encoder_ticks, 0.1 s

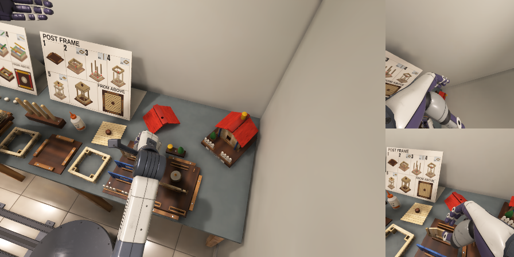R joints 15 38 -16 103 66 -62 15, 528 -190 125, -13 53 -84, 97 24 0, 19, tips 16 30 125, 23 63 125, 7 64 126, -9 40 66, -21 39 59. L joints 51 25 -20 123 52 -71 119, 547 37 542, 18 -98 1, -93 -17 33, 96, tips 15 12 123, 21 -106 124, 4 -106 125, -13 -107 122, -28 -104 102. Torso joints 770. Base. Camera 328 -521 766, 49 26 -83, 51 -86 3
2216,2486,1867,3219,2800,1342,2221,19,16,30,125,23,63,125,7,64,126,-9,40,66,-21,39,59,2634,2333,1819,3446,2641,1236,3403,96,15,12,123,21,-106,124,4,-106,125,-13,-107,122,-28,-104,102,770,0,0,2048

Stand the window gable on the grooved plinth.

2211,2481,1862,3210,2794,1351,2214,19,16,30,125,23,64,125,7,64,126,-9,40,65,-22,39,59,2633,2333,1820,3445,2641,1236,3402,96,15,12,123,21,-106,124,4,-106,125,-13,-107,122,-28,-104,102,770,0,0,2048
